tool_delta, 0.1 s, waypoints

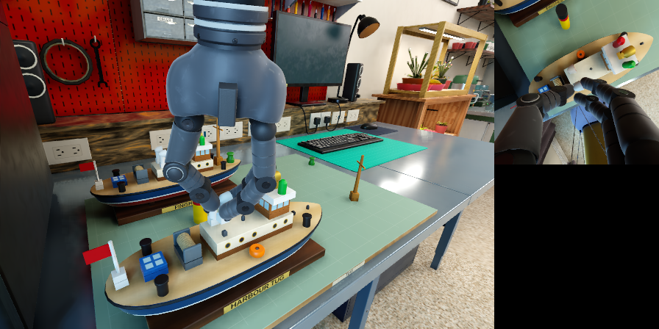R -26 151 267, -6 97 22, 100 5 8, 3, tips 0 -15 176, 15 15 179, -15 6 176. Camera 1174, 1 36 93, 100 -3 0

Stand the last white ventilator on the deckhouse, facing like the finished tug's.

R498501508500500500497t500506497i500489496m500500500
